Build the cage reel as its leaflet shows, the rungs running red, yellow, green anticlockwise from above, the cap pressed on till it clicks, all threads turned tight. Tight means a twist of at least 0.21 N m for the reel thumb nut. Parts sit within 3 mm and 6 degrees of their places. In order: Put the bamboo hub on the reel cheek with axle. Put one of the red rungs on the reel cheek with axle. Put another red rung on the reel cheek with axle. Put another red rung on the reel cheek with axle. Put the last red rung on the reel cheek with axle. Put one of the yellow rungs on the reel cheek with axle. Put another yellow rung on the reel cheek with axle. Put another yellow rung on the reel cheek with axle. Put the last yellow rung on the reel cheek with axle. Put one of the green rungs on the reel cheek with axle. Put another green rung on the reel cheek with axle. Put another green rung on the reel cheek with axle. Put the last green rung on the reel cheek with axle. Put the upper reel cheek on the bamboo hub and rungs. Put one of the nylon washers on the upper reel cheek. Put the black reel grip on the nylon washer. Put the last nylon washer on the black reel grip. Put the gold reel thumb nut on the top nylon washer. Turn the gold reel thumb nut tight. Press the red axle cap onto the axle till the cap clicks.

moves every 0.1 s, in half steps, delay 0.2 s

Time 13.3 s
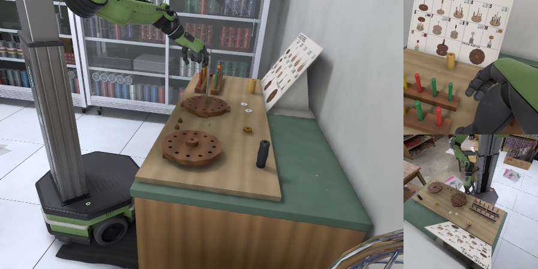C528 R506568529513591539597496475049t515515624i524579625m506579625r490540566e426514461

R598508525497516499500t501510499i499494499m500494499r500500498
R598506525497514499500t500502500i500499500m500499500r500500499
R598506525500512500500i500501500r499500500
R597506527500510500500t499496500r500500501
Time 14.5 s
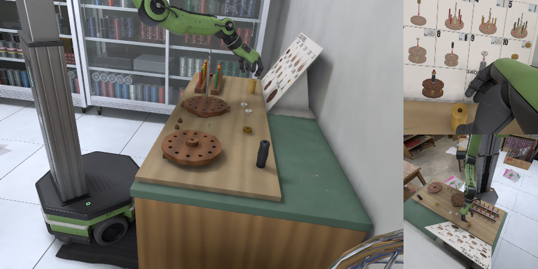C528 R563579546518591537590500456044t515517624i524577625m506577625r490540566e464520512

hold
hold
hold
hold
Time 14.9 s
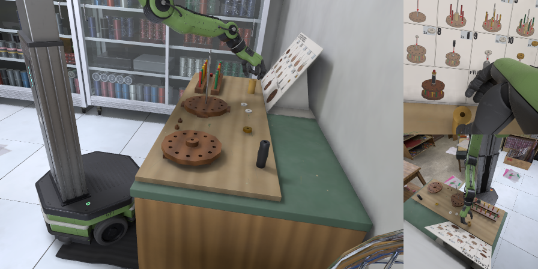C528 R564580546518591536590500456044t515517624i524577625m506577625r490540566e466518513

R504514505500498500500
R505526509500496500500
R505532509500496500500
R506528504
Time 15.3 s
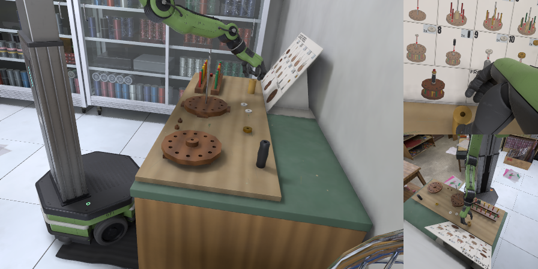C528 R565583546517591537591500458044t515517624i524577625m506577625r490540566e467517515

R501524504500498500500
R499518503500498500500
R500510500
hold
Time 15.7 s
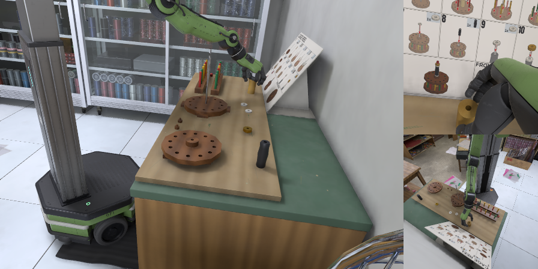C528 R565589547516591537591500459044t515517624i524577625m506577625r490540566e470515519

hold
Rt500504500i500496500m500496500
Rt500512500i500488500m500488500
Rm500488500
Rt500510500m500493500
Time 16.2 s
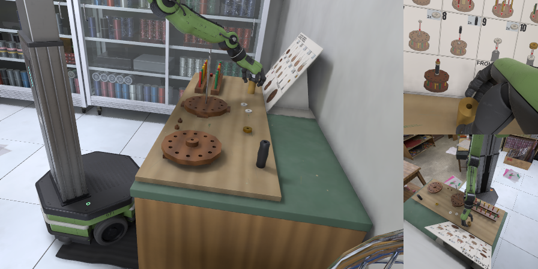C528 R565589547516591537591500460041t515519624i524575625m506575625r490540566e471515519

Rt500502499i500500499m500500499
Rt501507498i499498499m500498498r500500497
Rt501508498i499497499m500497498
Rt501509498i499495499m500494498r500500497
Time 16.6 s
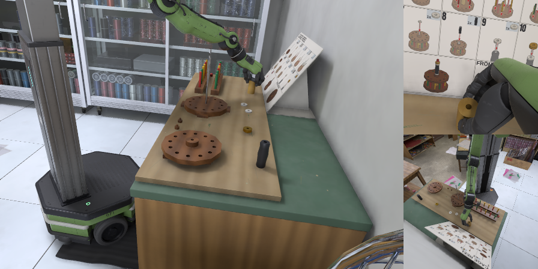C528 R565589547516591537591500459027t515525625i524568625m506568626r490540566e471515519

Rr500500497
Ri500494499r500500497
Rt500509498i500495499m500495499r500500497
R500496500r500500497
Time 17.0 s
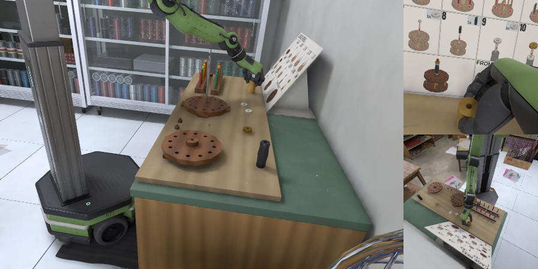C528 R565589547516591537591500459026t515526624i523567625m506567625r490540562e471515519

R500484500500502500500
R497468497500504500500r500501498
R486452484501510502500
R470440470503518503500
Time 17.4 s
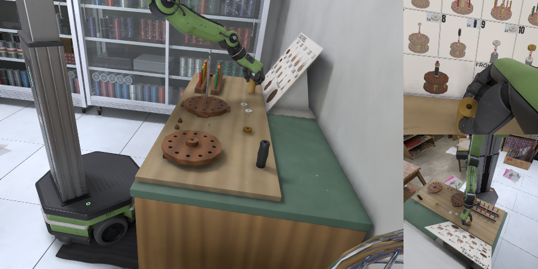C528 R565586547517591537591500458026t515526624i524567625m506567625r490540558e469516517

R452436455504524505500r500501499
R439438447504530505500
R431442444504532505500
R429446443504532505500t501509498r499501499
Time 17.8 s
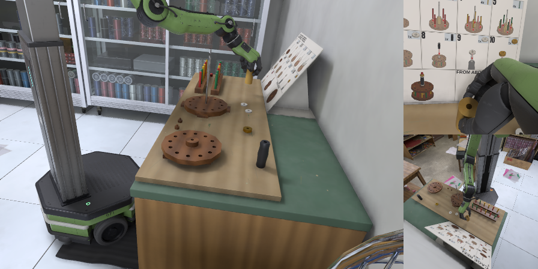C528 R556572538520591536582504444026t515526624i524567625m506567625r490542557e459522502

R426448441501528502500
R426450441498524501500
R427450445495516498500
R433452448492508494500
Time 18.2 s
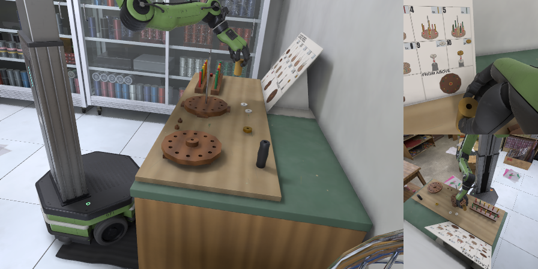C528 R541561525527591532569505427026t515526624i524567625m506567625r489543556e450521484

R447460459491500493500
R465470472492496494500
R482486485495496498500
hold
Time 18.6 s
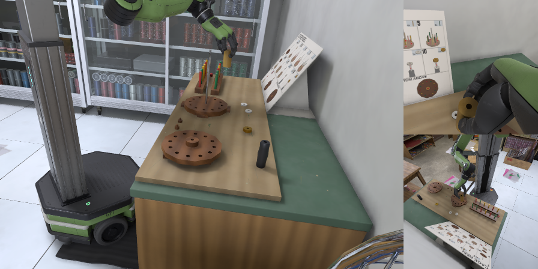C528 R529552516532591526567497426026t515526624i524567625m506567625r489543556e445514468

hold
hold
R498498501
R498490501e499492498
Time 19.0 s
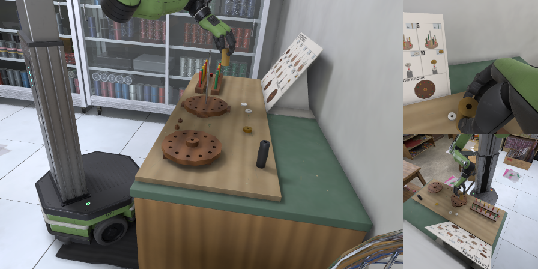C528 R528551515532591525568497427026t515526624i524567625m506567625r489543556e445513467

R500478500e499478498
R500464500e500462500
R500452500e501454497
R500442500e503450497
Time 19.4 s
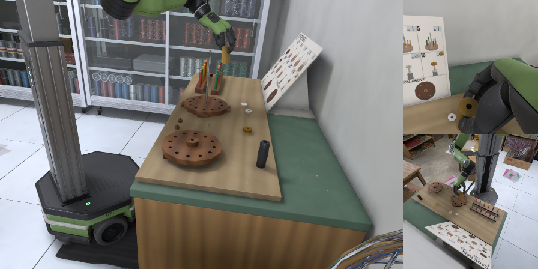C528 R528547515532591525568497427026t515526624i524567625m506567625r489543556e445509467

R500442500e503450497
R500448500e501452497
R500454500e499454498
R500456500e499454498
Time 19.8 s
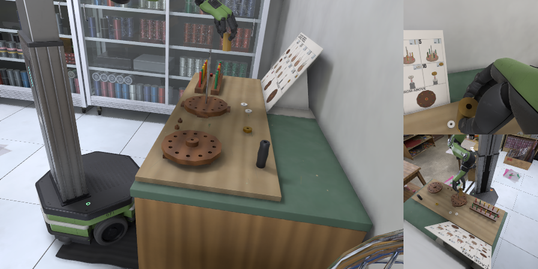C528 R528535516533591525568496427026t515526624i524567625m506567625r489543556e446498467

R499454498e499454498
R499458498e499454498
R500468500e496460499
R500486500
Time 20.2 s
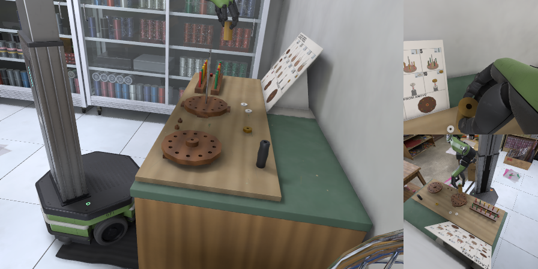C528 R528526515532591525568496427026t515526624i524567625m506567625r489543556e445488467

hold
hold
hold
hold
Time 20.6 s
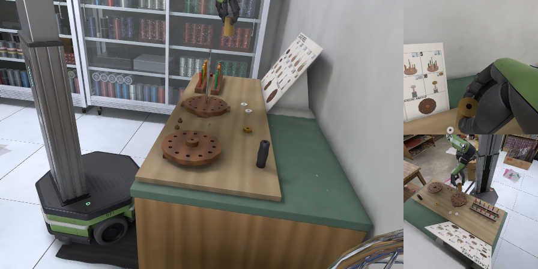C528 R528524515532591525568497427026t515526624i524567625m506567625r489543556e445485467

R483496483499502498500
R467496461498502494500
R453502445498498494500
R446508437499492496500
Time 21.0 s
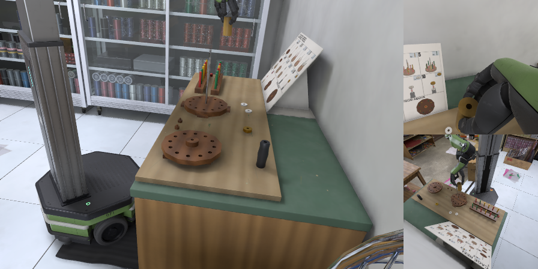C528 R525524512534591524567495426026t515526624i524567625m506567625r489543556e444481461

R449516442500484500500
R462524452504480505500
R473528467505484509500
R482528479503490509500
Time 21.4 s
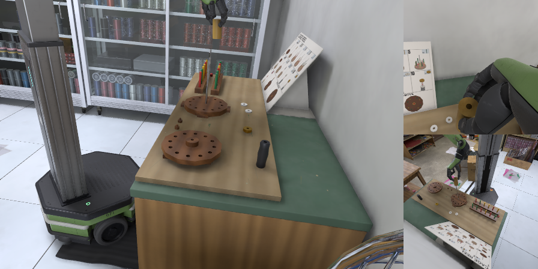C528 R515526499532590528574495433026t515526624i524567625m506567625r489543556e447455444

R488518489500494506500
hold
hold
hold
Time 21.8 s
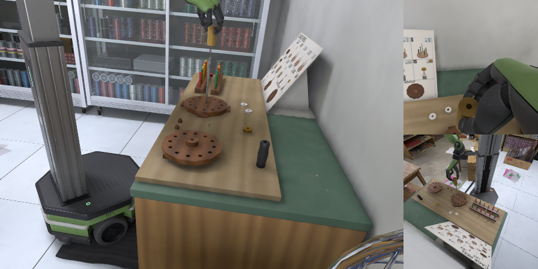C528 R512530497527591531578499437026t515526624i524567625m506567625r489543556e450448443

R502508499499494503500
R501518497499490503500
R501522496499496503500
R499522498
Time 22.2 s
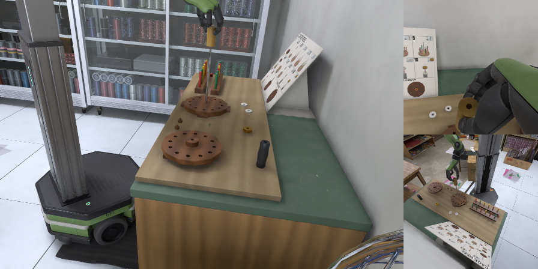C528 R512532497524592532580499440026t515526624i524567625m506567625r489543556e449449443

R499512503500502500500
R499504503
hold
hold
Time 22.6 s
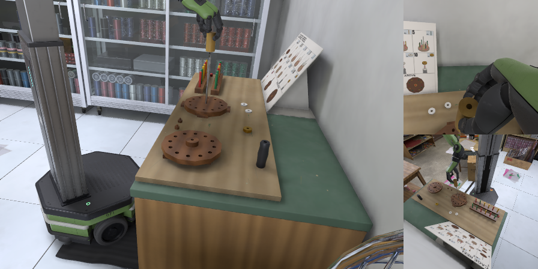C528 R512535496524592531580500440026t515526624i524567625m506567625r489543556e444455443

R500520500501502502500
R501540502
R503544501501488504500
R503536501501474502500
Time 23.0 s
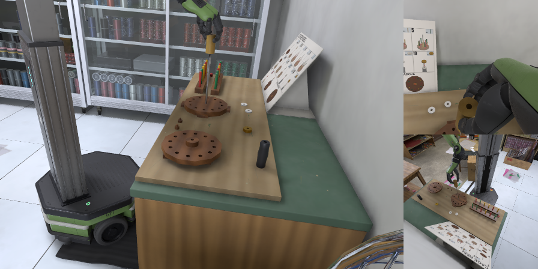C528 R512540496523592531579501439026t515526624i524567625m506567625r489543556e439462445

R502528499500468500500
R501522497500468500500
R501526497499468498500
R500532500501472496500
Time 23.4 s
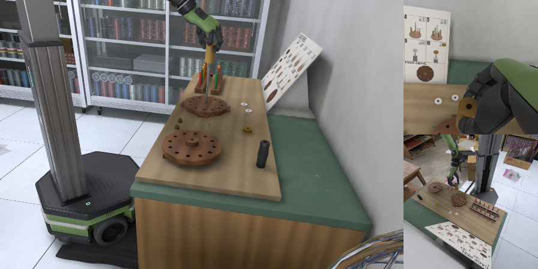C528 R512546496515592536590502457026t515526624i524567625m506567625r489543556e438463445

R500546500
R500560500499502498500
R501568502500506500500
R501568502500504500500
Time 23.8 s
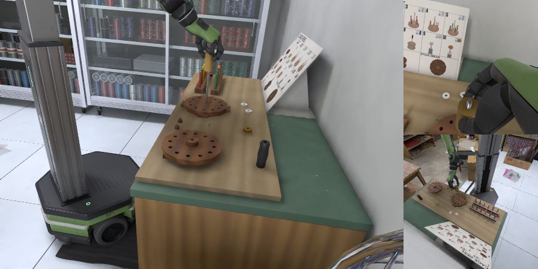C528 R512556496513592537595500468026t515526624i524567625m506567625r489543556e432473449

R501568502
R500568500
R500568500
R500566500
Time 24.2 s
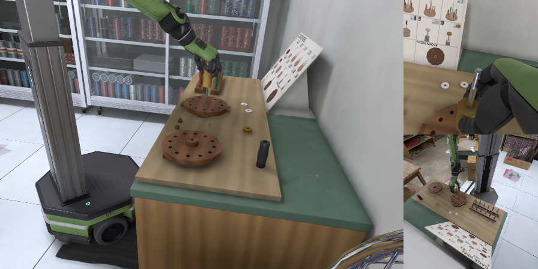C528 R512571496514592537594500466026t515526624i524567625m506567625r489543556e428486460

R501558502
R501544502
R500524500
hold
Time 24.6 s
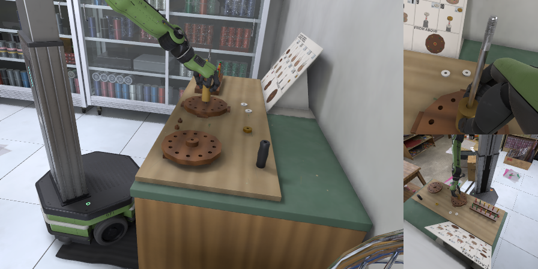C528 R512584497514592537594500466026t515526624i524567625m506567625r489543556e428493470

hold
hold
Rt500505499i499498499m500498499
Rt500501500i500500501m500499500
R500500500t500498500i500502500m500502500
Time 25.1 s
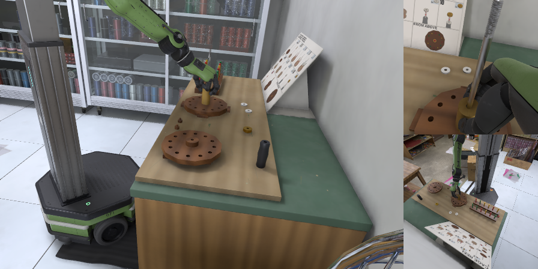C528 R512584496514592537594500466026t515526624i524567625m506567625r489543556e429494471

Rt500497500i500503500m500503500
Rt500496500i500504500m500504500
Rt500493500i500508500m500508500r500499502
Rr500499505
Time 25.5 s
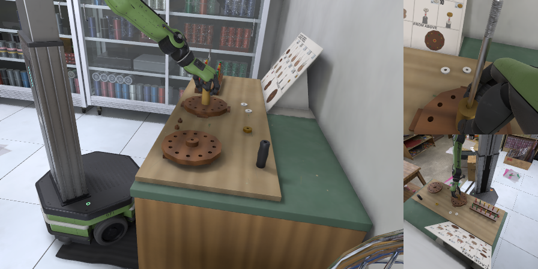C528 R512584496514592537594500466032t515523624i524570625m506570626r489543556e429494471

hold
Rr501499506
Rr501499505
Rr501499504
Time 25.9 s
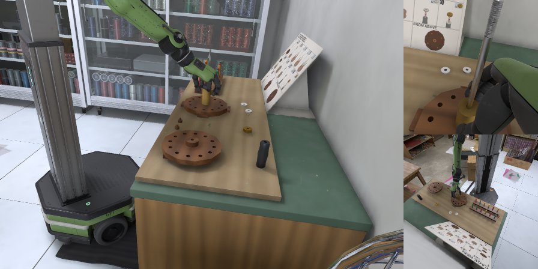C528 R512584496514592537594500466044t515517624i524577625m506577626r489541561e429494471

hold
Rr500500501
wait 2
R496494489
R492488477
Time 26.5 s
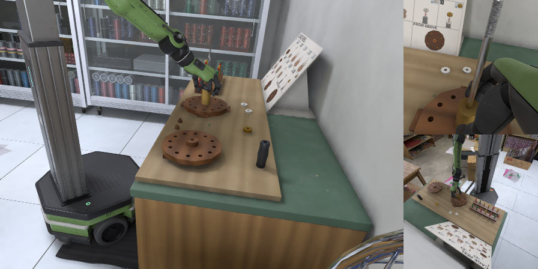C528 R512584496514592537594500466045t515517624i524577625m506577626r490541566e429494471

R489486470
R487482471t500504500i500496500m500495500
R472472474493494505500t500512500i500488500m500488500
R452458485486486507500i500488500m500487500
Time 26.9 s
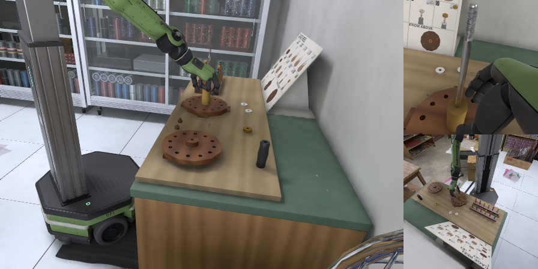C528 R510582491513592537594500466043t515518624i524576625m506576626r490541566e427490465

R438452516482480509500t500510500i500494500m500494500
R436450548482478509500t500503500i500495500m500496500
R455454576480480505500i500499500m500499500
R479460590480480503500t500502499i499496499m500496499
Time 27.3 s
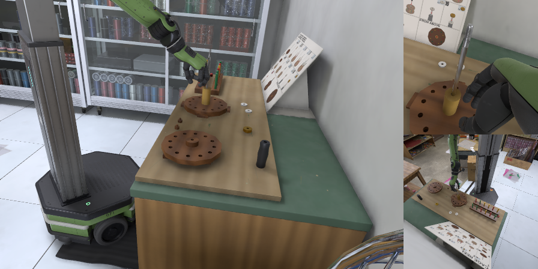C528 R499572493504596527598502478020t515530624i524565626m506565626r490541566e422481455

R506466595478480499500t500502500i500499500m500499500
R529470594480480497500t500503499i500498499m500498499
R544474588480480498500t500506499i500496500m500497499r500500498
R547476579482482498500t500500501i500500501m500501500r500500501
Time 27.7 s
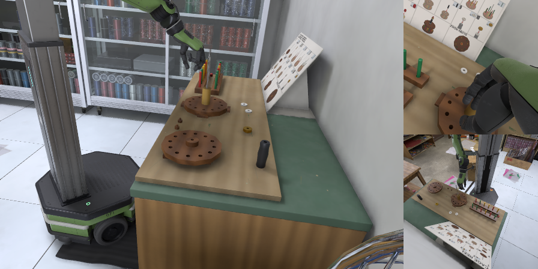C528 R500564512501599512600500493016t515531624i524562625m506562625r490541566e422489463

R539480562485484499500t500498501i500501501m500501501
R528486543489486500500i500502500m500502501
R514492522
hold
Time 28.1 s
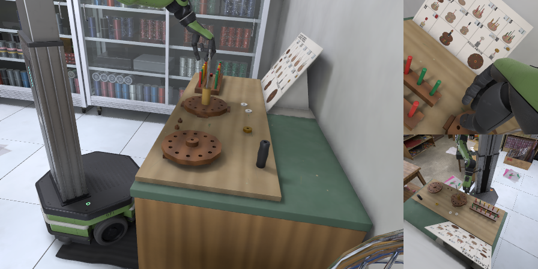C528 R508560525501600500600499505016t515531625i524562626m506563626r490541566e427497477

R500500500
hold
hold
R501510502e500512500
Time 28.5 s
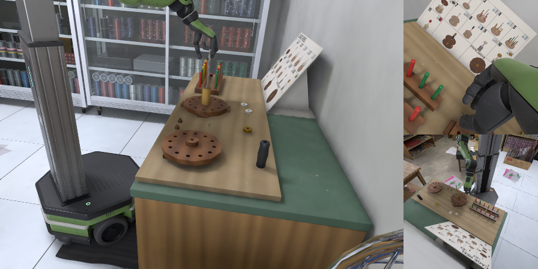C528 R509560526501600500600499506016t515531625i524562625m506563626r490541566e427498478

R500526500e500528500
R498542501e498540501
R498550501e499544503
R500550500e499546503
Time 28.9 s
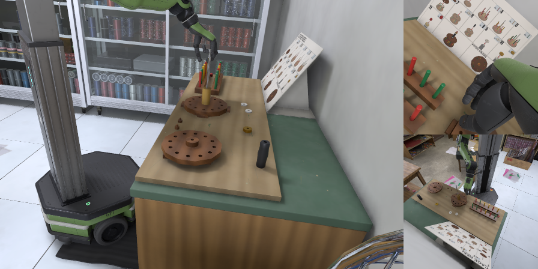C528 R509565526501600500600499506016t515531625i524562625m506563626r490541566e427503478

R500544500e500544500
R500530500e501540496
R498514501
hold
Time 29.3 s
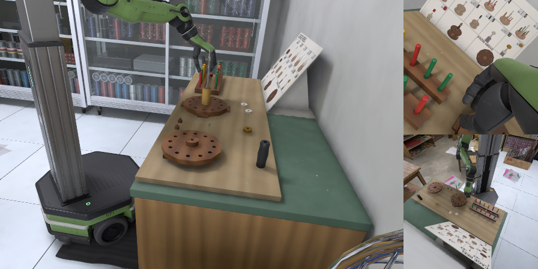C528 R509574526501600500600499506016t515531625i524562625m506563626r490541566e427512478

hold
hold
hold
R501494521492490503500
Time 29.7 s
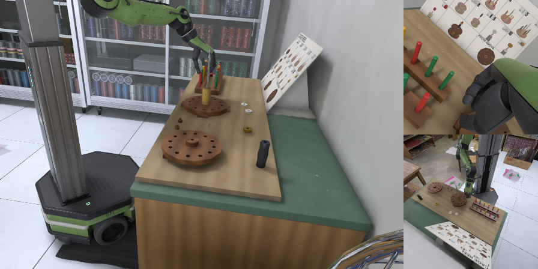C528 R509575526501600500600499506016t515531625i524562625m506563626r490541566e427513478

R501490538485480505500
R501490544481474507500
R500492540481474507500
R498494535483474506500
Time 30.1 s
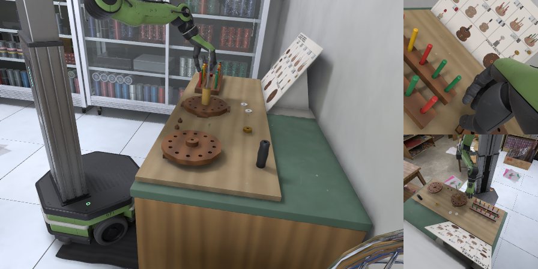C528 R509573532498600491598503518016t515531625i524562625m506563626r490541566e429516484

R496498531485472505500
R495504527484472503500
R494506525486472503500
R493510522486472503500
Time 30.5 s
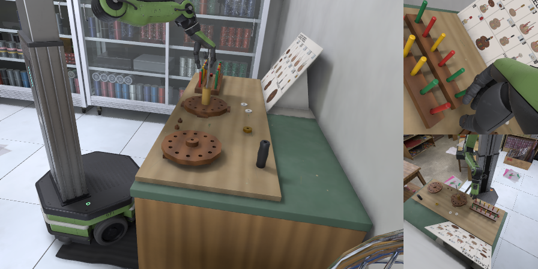C528 R508573538498598478593510536016t515531625i524562625m506563626r490541566e430518493

R493514515488474502500
R494512508492484501500
hold
R501500502500498500500
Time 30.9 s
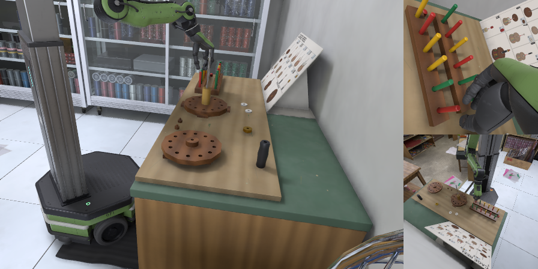C528 R507575541500595470585516551016t515531625i524562625m506563626r490541566e430520497

hold
hold
R497514503500498500500
R496526506500494500500
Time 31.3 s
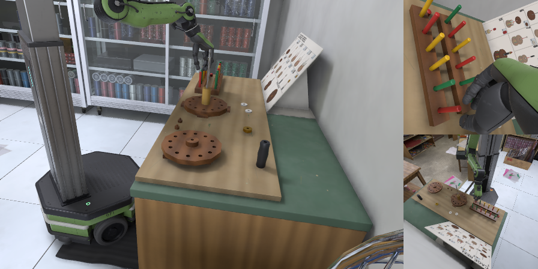C528 R507575541501595470584516552016t515531625i524562625m506563626r490541566e430520497

R496528508500494500500
R498522507
R497514503500498500500
R498506501
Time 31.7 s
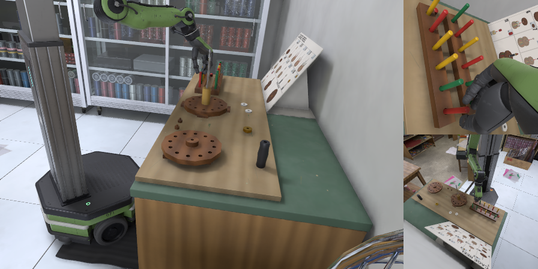C528 R507580542501595470582516555016t515531625i524562625m506563626r490541566e429520499

hold
Rt500505500i500496500m500495500
Rt500506500i500495500m500494500
Rt500506500i500495500m500494500
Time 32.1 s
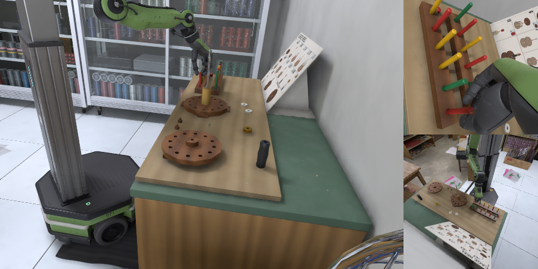C528 R507581542502595470582516555015t515532625i524562625m506562626r490541566e429520499

Rt500505500i500495500m500494500
Rt500505500i500495500m500494500
Rt500500499m500494500
Rt500505498i499498499m500498498r500500499
